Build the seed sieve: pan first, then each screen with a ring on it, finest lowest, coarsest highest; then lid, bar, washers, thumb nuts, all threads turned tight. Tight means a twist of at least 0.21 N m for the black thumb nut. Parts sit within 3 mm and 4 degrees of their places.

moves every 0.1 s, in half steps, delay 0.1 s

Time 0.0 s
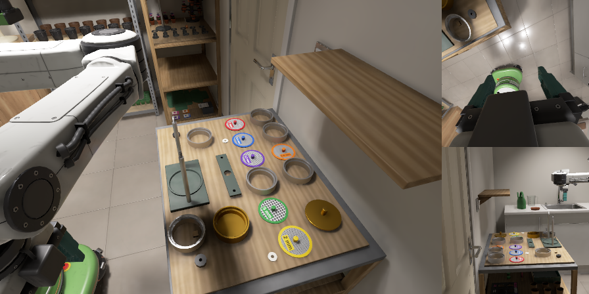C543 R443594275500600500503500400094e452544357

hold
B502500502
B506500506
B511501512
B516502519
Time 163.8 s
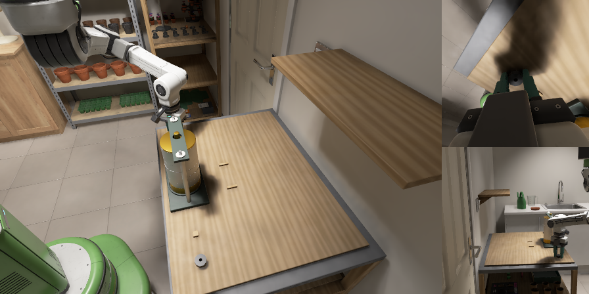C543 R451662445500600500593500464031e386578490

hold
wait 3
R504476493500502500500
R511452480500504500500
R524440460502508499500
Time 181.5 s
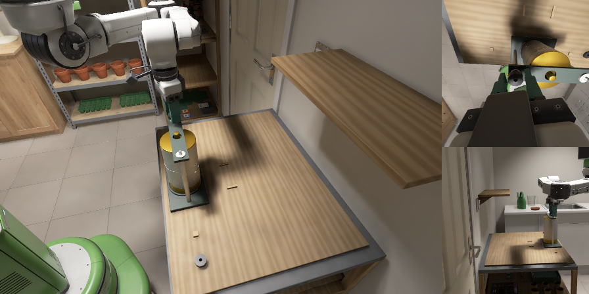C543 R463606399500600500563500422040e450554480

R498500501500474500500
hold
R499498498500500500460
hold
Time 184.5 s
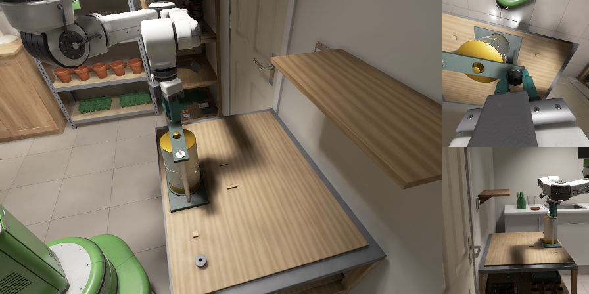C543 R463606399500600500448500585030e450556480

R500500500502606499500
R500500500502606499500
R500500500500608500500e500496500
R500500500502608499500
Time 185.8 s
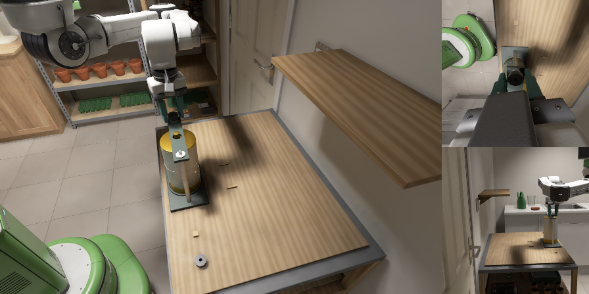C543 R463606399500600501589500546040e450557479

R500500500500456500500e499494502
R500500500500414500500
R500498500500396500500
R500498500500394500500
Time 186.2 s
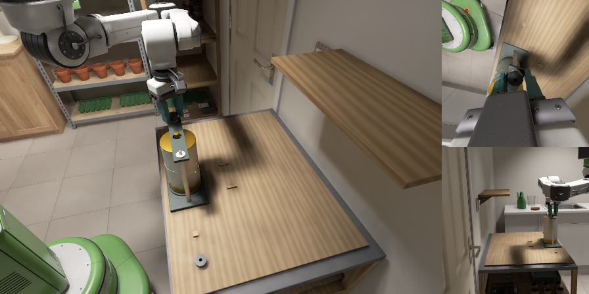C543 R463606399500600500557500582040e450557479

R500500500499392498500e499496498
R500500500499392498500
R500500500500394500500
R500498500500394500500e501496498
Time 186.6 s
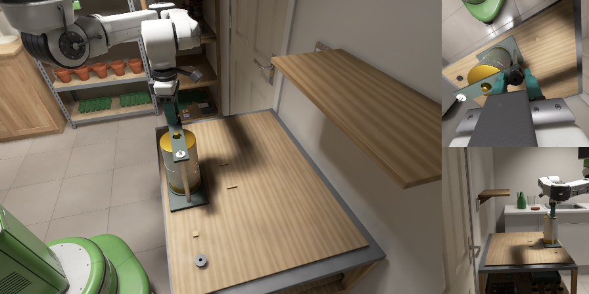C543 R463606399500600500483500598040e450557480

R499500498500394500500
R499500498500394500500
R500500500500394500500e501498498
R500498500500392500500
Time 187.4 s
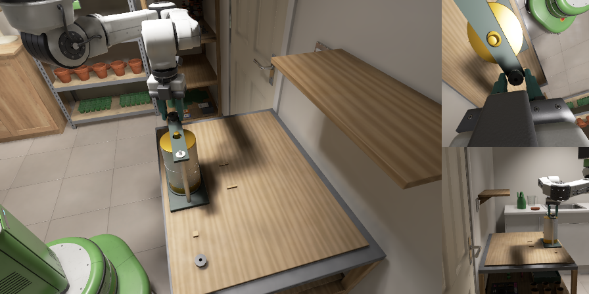C543 R463606399500600500400500495040e450556480

R500498500500392500500
R500500500500392500500e500494500
R500500500500394500500
R500500500500394500500
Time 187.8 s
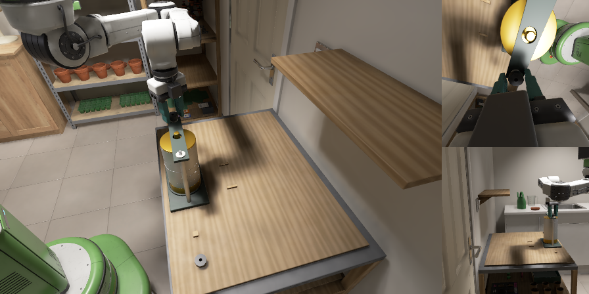C543 R463606399500600500440500420040e450556480

R499498498500394500500
R499500498500394500500
R499500498500392500500e501494502
R498500501500392500500
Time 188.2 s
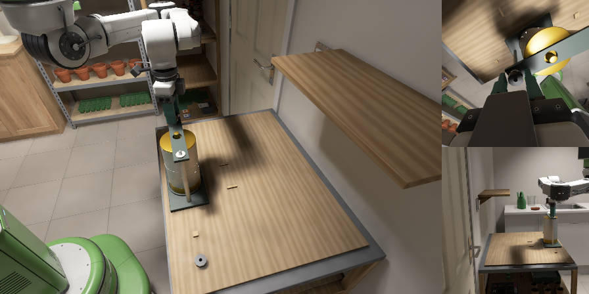C543 R463606399500600500502500400040e450556480

R498498501500394500500
R500498500500400500500
R500500500500436500500
R500500500500476500500
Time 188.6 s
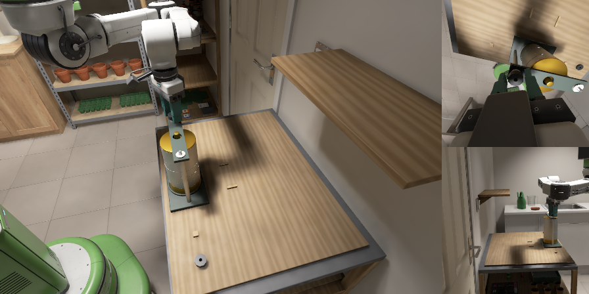C543 R463606399500600500568500427040e450555480

hold
R499498498500500500460
hold
R500500500
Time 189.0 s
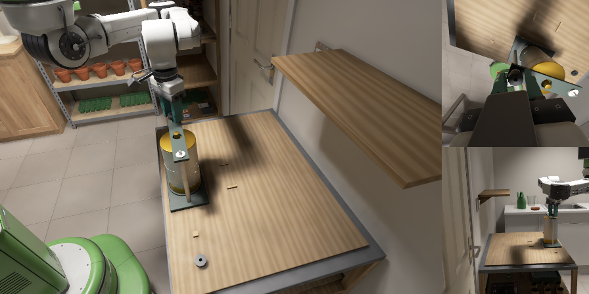C543 R463606399500600500572500430040e450555480

hold
hold
hold
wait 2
R500500500500542500500
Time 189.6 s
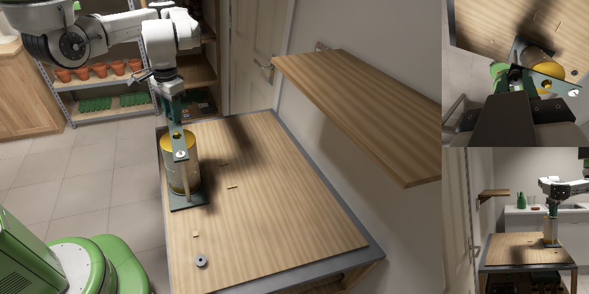C543 R463606399500600500571500430030e450555480

R500500500500586500500e499498502
R500500500500606500500
R500500500500606500500
R500500500500606500500e499500502
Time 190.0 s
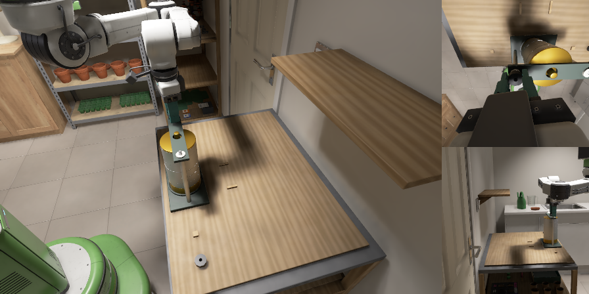C543 R463606399500600500521500402030e450556480

R500500500500608500500
R500500500500608500500
R500500500500606500500
R500500500500606500500e499500498
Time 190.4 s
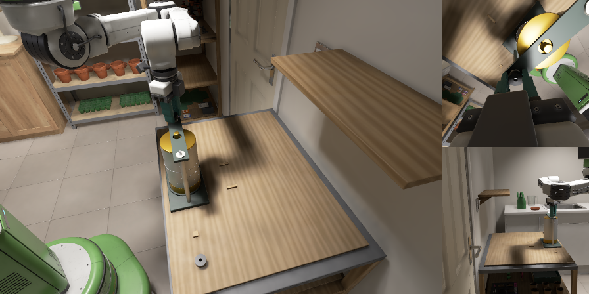C543 R463606399500600500447500415030e450556480

R500500500501608502500
R500500500501608502500
R500500500500606500500
R500500500501606502500e501496502
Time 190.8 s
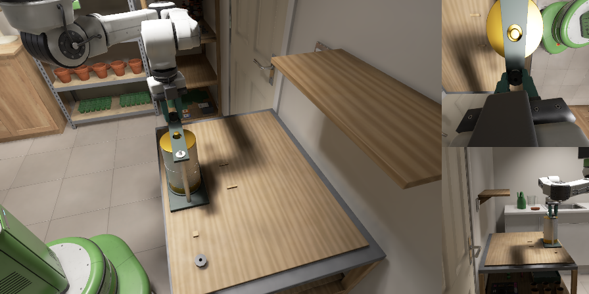C543 R463606399500600500403500477030e450557480

R500500500501606502500
R500500500501608502500
R500500500501608502500
R500500500500606500500e499498498
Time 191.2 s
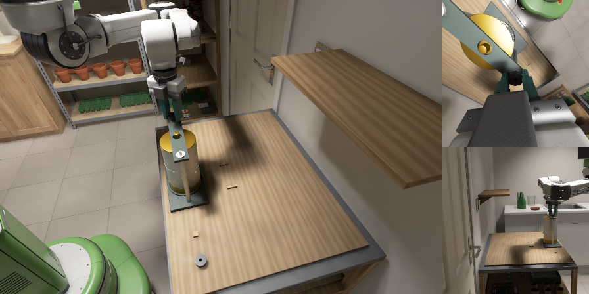C543 R463606399500600500409500543030e450557480

R500500500502606499500
R500500500502608499500
R500500500502608499500
R500500500502606499500
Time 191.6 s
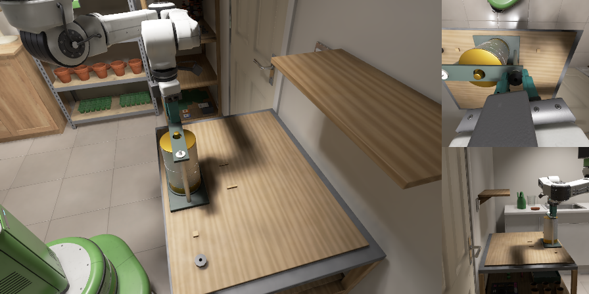C543 R463606399500600500465500594030e450557480

R500500500502606499500
R500500500502608499500
R500500500502608499500e505494496
R500500500502606499500
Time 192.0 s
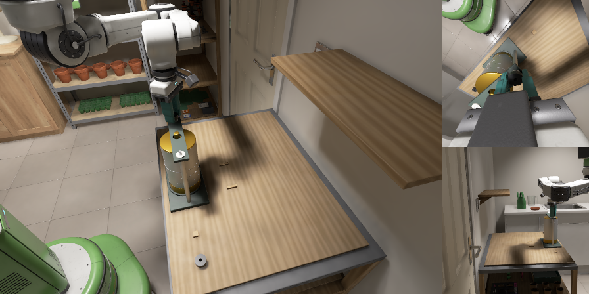C543 R463606399500600500540500592030e450558480

R500500500502600499510
R500500500502564499500
R500500500500526500500
hold
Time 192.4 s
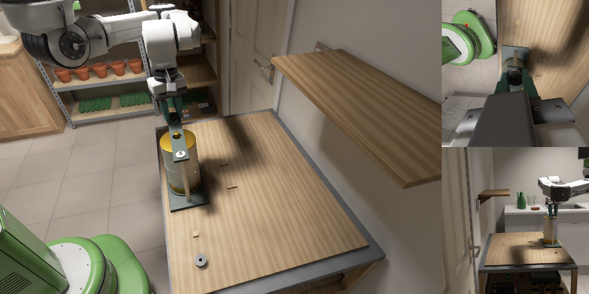C543 R463606399500600500588500548030e450558480

hold
hold
hold
hold
R500500500502456499500e502492501
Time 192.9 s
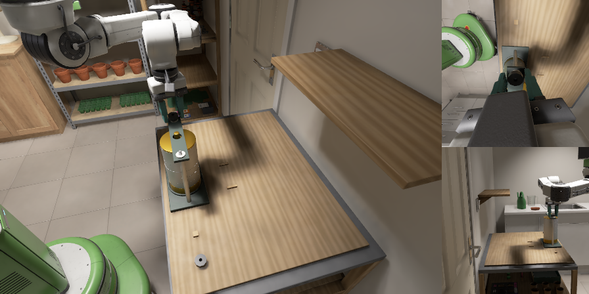C543 R463606399500600500589500546040e450558480

R500500500502414499500
R500498500500394500500
R500498500499394498500
R500500500500392500500e499496498
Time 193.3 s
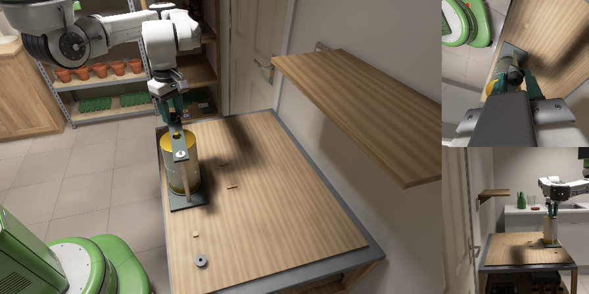C543 R463606399500600500548500588040e450557480

R499500498500394500500
R500500500500394500500
R500500500500394500500
R500498500500392500500e500496500
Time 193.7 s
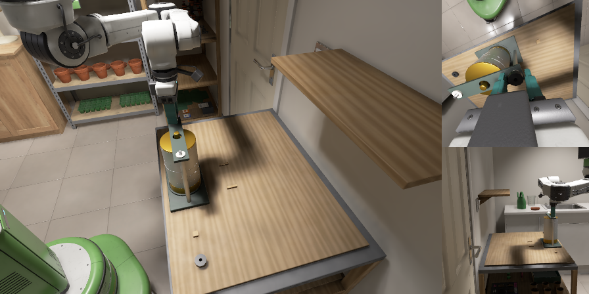C543 R463606399500600500483500599040e450557480

R500498500500392500500
R500500500502394499500
R500500500500394500500
R499500498500394500500e501496498
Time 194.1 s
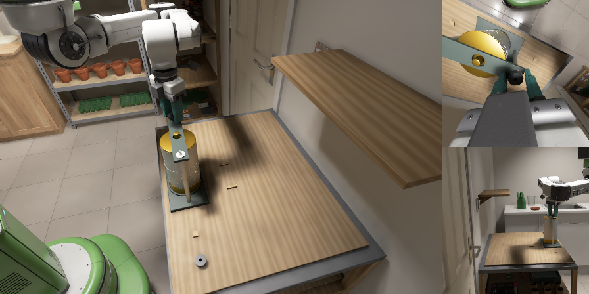C543 R463606399500600500419500558040e450557480

R500498500500392500500
R500500500500392500500
R500500500500394500500
R500500500500394500500e500494500
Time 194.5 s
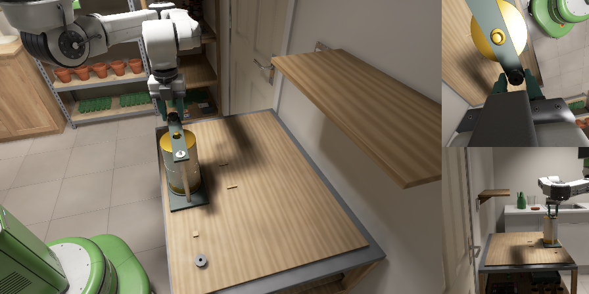C543 R463606399500600500401500485040e450557480

R499500498500394500500
R498498501500392500500
R500498500500392500500
R500500500500394500500
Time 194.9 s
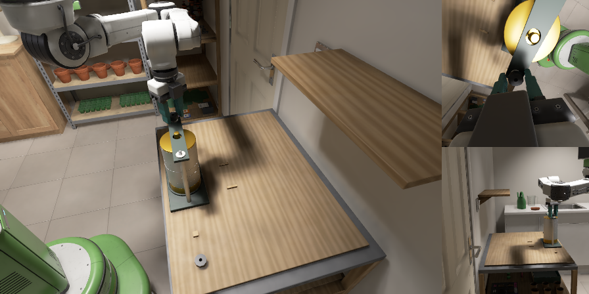C543 R463606399500600500440500420040e450556480

R499500498500394500500e502494499
R499500498500394500500
R500498500500394500500
R500500500500392500500
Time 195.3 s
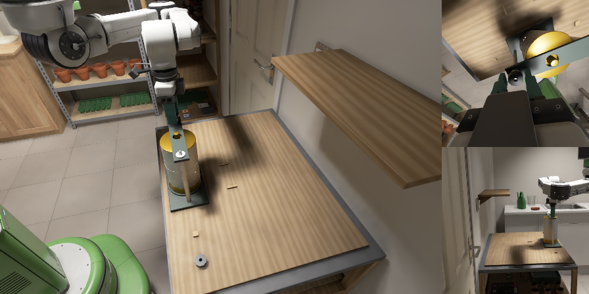C543 R463606399500600500522500402040e450556480

R500500500500400500500
R500500500500436500500e499494502
hold
R500498500500496500500
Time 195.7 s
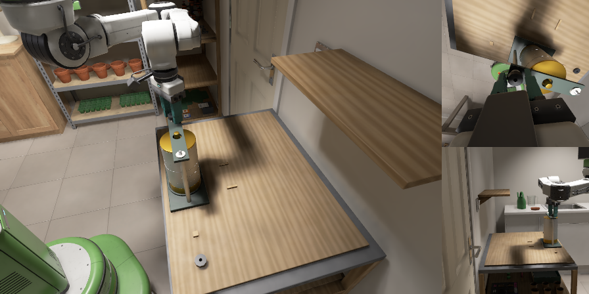C543 R463606399500600500570500429040e450556480

R499500498500500500460
hold
hold
hold
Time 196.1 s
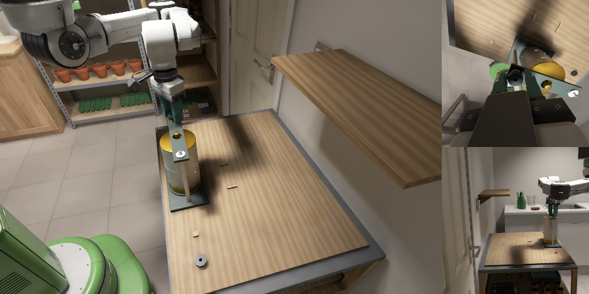C543 R463606399500600500572500430039e450555480

hold
hold
R500498500
hold
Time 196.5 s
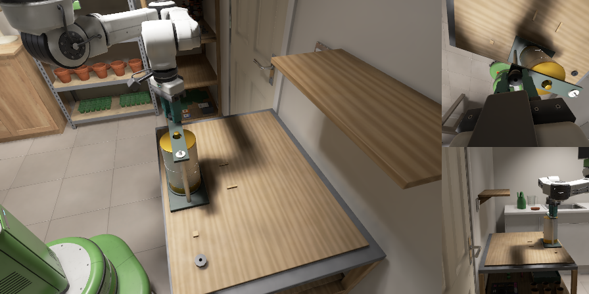C543 R463606399500600500572500430030e450555480

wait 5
R500498500500544500500
R500498500500590500500
R500498500500610500500
R500498500500612500500
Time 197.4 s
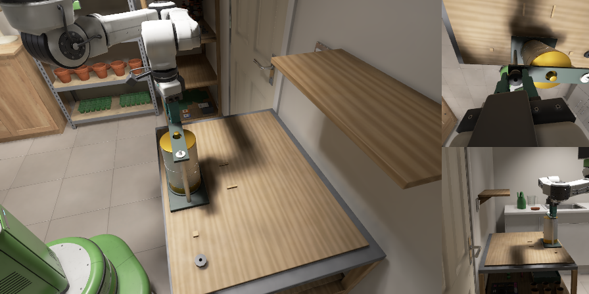C543 R463606399500600500538500407030e450556480

R500498500500612500500e499496502
R500498500500612500500
R500498500500612500500
R500498500500612500500
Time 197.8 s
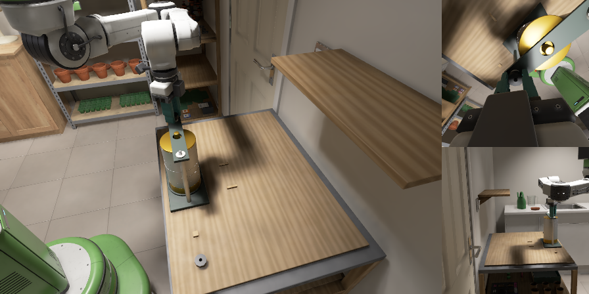C543 R463607399500600500459500409030e450556480

R500498500501612502500e501496502
R500498500501612502500
R501498502500612500500
R501498502500612500500
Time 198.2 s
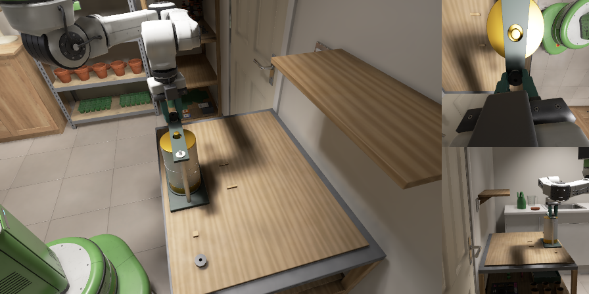C543 R463607399500600500403500476030e450557480

R501498502502612499500e501494498
R501498502502612499500
R500498500500612500500
R501498502502612499500
